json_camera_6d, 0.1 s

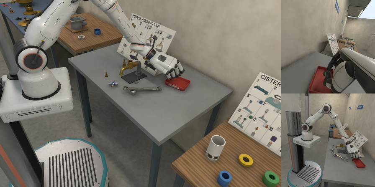R 211 -107 1214, 46 57 68, 71 23 -67, 0, tips 25 55 154, 27 77 156, 9 64 89, -14 61 80, -31 59 72. Base. Camera 1570, 4 -78 -62
{"arm": {"position": [0.211, -0.107, 1.214], "rotation": [0.536, -0.790, 0.298, 0.707, 0.228, -0.669], "gripper": 0.000, "thumb": [0.025, 0.055, 0.154], "index": [0.027, 0.077, 0.156], "middle": [0.009, 0.064, 0.089], "ring": [-0.014, 0.061, 0.080], "little": [-0.031, 0.059, 0.072]}, "base": [0.000, 0.000, 0.000]}

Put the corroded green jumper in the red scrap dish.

{"arm": {"position": [0.210, -0.093, 1.235], "rotation": [0.529, -0.793, 0.303, 0.713, 0.222, -0.665], "gripper": 0.000, "thumb": [0.026, 0.062, 0.151], "index": [0.027, 0.073, 0.155], "middle": [0.009, 0.064, 0.089], "ring": [-0.015, 0.061, 0.080], "little": [-0.030, 0.059, 0.073]}, "base": [0.000, 0.000, 0.000]}
